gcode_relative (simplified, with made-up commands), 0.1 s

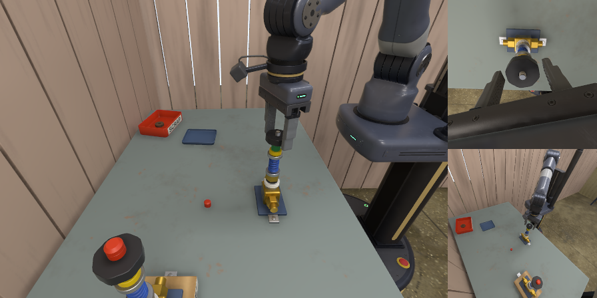R 469 302 199, -1 1 -100, 34 -94 -1, 62. Base. Camera 567 712 444, 4 -83 -56, -100 -2 -3

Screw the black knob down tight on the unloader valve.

G91 G1 X0.0 Y0.1 Z0.0 A-0.2 B0.1 C12.0 S62.4
